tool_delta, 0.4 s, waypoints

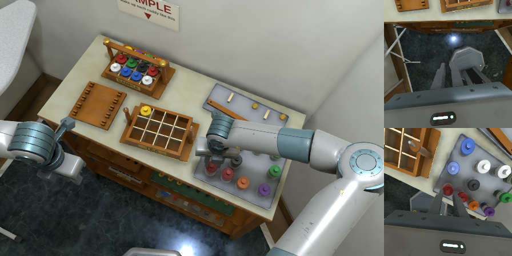R 105 994 340, 0 100 0, 100 0 -7, 30. L -301 839 238, 0 100 0, 96 0 -29, 17. Base. Camera 1087, 3 90 43, 100 -3 0

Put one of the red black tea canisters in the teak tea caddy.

R500499522 L500500500500500500500 B500500500
